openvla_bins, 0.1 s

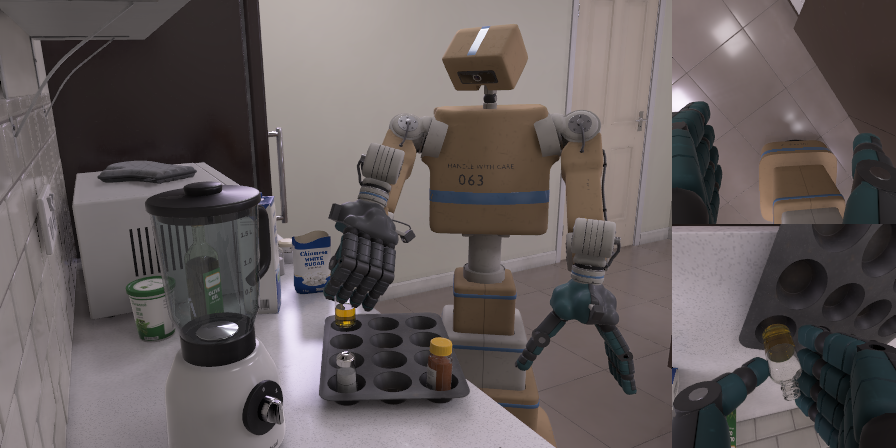R 18 130 1063, -29 95 -14, 41 0 -91, 30, tips 0 -30 179, 43 26 183, 14 26 183, -14 26 183, -43 26 183. L 482 288 1104, -7 98 16, -98 -10 18, 156, tips 0 97 180, 43 -93 183, 14 -93 183, -14 -93 183, -43 -93 183. Camera 1409, -4 -97 -26

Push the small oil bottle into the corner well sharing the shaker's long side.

128 130 129 127 128 128 25 128 128 128 128 128 128 128 128 128 128 128 128 128 128 128 128 128 128 128 128 128 255 128 128 128 128 128 128 128 128 128 128 128 128 128 128 128
